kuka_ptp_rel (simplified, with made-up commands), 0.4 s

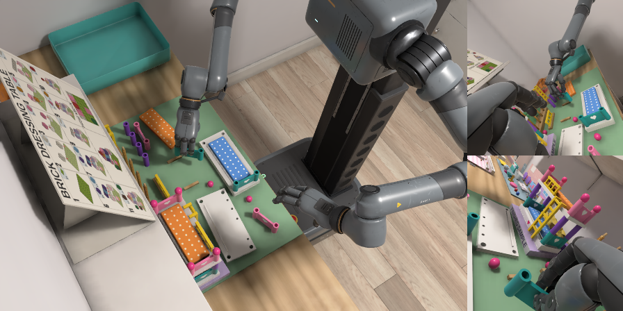R joints 25 46 -61 101 35 -25 11, 529 -61 99, 15 16 -98, 61 77 21, 1, tips 16 37 123, 24 54 125, 6 54 124, -13 42 57. L joints -27 58 18 123 111 -66 -65, 392 309 256, 14 -31 -94, -37 87 -34, 96, tips 17 13 122, 29 -106 123, 6 -107 125, -18 -107 121. Torso joints 778. Base. Camera 860 647 1415, -29 -41 -86, -87 49 6

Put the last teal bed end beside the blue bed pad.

R: PTP_REL {A1 17.26, A2 11.41, A3 -19.84, A4 5.45, A5 29.30, A6 11.03, A7 -21.94}
R: GRIP(0.0)
